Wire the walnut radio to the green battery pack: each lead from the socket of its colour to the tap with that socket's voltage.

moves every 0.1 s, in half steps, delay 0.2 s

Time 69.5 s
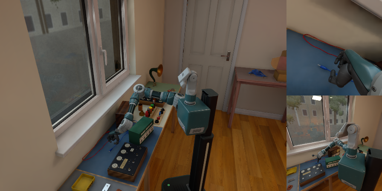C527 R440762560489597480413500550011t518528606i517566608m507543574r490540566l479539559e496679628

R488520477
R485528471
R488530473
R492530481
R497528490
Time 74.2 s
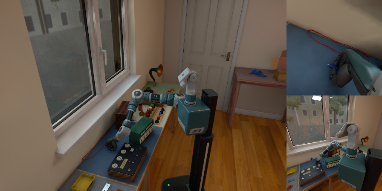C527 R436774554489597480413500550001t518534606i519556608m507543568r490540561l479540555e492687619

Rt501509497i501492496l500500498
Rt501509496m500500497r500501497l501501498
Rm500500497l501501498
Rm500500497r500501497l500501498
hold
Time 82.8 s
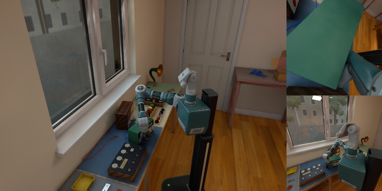C527 R500766567471591471556541572012t517528606i517566608m506543573r490541563l479539558e499684636

R519440506
R521416506r500499501
R518396504r500499501
R510384503
R502380500e524442516
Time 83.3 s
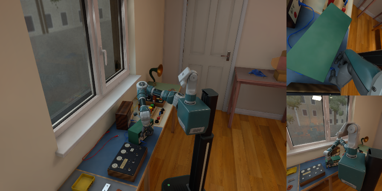C527 R503748569471591471556541572011t517528606i517566608m506543574r490540566l478539560e502674640

R487390493500496500500e520442504
R469408485504488502500e507454489
R444434475508480503500e491470469
R417462465510472505500e480482454
R398482459513466507500e473490442
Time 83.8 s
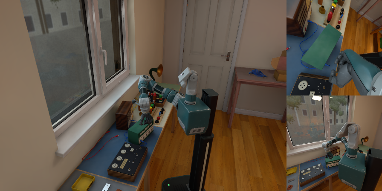C527 R497722567472592471550539577011t517528606i517566608m506543574r490540566l479539560e505661639

R390494456515462509500e474484434
R385498454515462511500e477478428
R383498454515460511500e479482428
R381500454515460511500e479496428
R381500454515460511500e479506428
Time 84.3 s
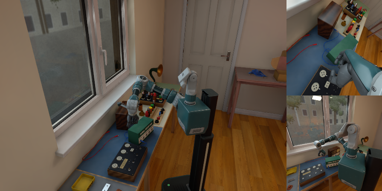C527 R468720556476594474519531593011t517528606i517566608m506543574r490540566l479539560e499657621

R385506454515460511500e482514429
R390514458513458513500e482518433
R396532459511456515500
R404550464510454517500
R413572468510452517500e483558469
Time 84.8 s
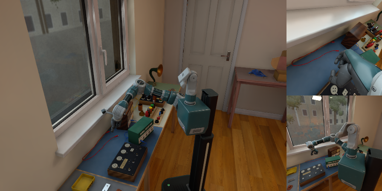C527 R439723544477594477481519596011t517528606i517566608m506543574r490540566l479539560e494660603

R419586469508450519500
R423596471506452520500
R429596472506452522500
R440592475504458520500
R452582480503466514500
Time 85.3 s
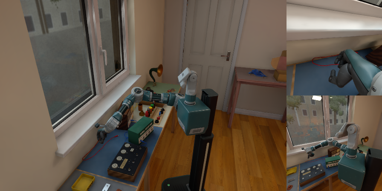C527 R417745536474592472440507580011t517528606i517566608m506543574r490540566l479539560e490676596

R469564485503476510500
R483544491501486508500
R496524496
R500510498
R502502498
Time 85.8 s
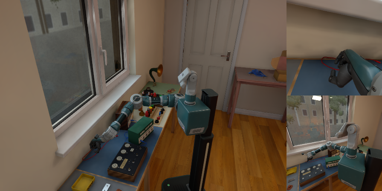C527 R409759533472591469426501568011t517528606i517566608m506543574r490540566l479539560e490686593

hold
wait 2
R498508502
R492518505500498500500
R487530507502498500500
R481538510
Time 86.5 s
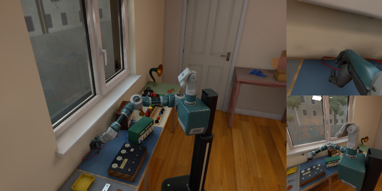C527 R408761533472591469426501568011t517528606i517566608m506543574r490540566l479539560e490688593

R485540507
R490538505
R496532502
R500528500
R502520500
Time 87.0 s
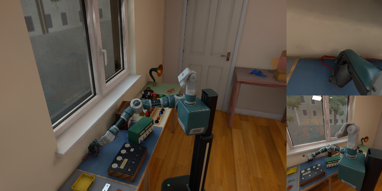C527 R404771535472591469426500567011t517528606i517566608m506543574r490540566l479539560e490695589

R504514500
R504508500
hold
hold
Rt500505501i501496501
